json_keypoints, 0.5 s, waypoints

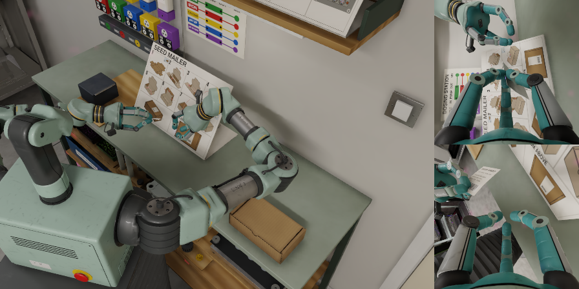R 530 -98 163, 12 63 -77, -15 -76 -64, 16, tips 0 -16 147, 14 8 147, -13 8 146. L 546 18 178, 28 -95 -16, -56 -3 -83, 0, tips 0 6 146, 6 -5 145, -4 -4 145. Base. Camera -387 -446 1106, 67 16 -72, 23 -97 0
{"right": {"points": [515.2, -173.5, 255.3, 532.2, -84.6, 174.5, 527.0, -111.6, 151.6], "thumb": [0.0, -16.2, 146.7], "index": [13.6, 8.1, 146.7], "middle": [-13.4, 8.0, 146.1]}, "left": {"points": [511.9, 131.3, 197.4, 540.3, 17.5, 170.0, 551.4, 18.0, 186.6], "thumb": [0.0, 6.0, 145.9], "index": [5.8, -5.0, 144.6], "middle": [-4.3, -4.1, 144.9]}, "base": [0.0, 0.0, 0.000]}

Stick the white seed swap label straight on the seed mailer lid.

{"right": {"points": [515.1, -173.5, 255.4, 532.1, -84.6, 174.6, 526.9, -111.6, 151.7], "thumb": [0.0, -16.2, 146.1], "index": [13.5, 8.1, 146.7], "middle": [-13.6, 8.3, 146.2]}, "left": {"points": [496.2, 90.9, 203.7, 499.3, -23.8, 163.0, 526.4, -26.8, 194.7], "thumb": [0.0, -16.0, 130.9], "index": [-17.2, 10.0, 125.6], "middle": [18.7, 10.9, 124.8]}, "base": [-0.1, -0.1, 0.000]}
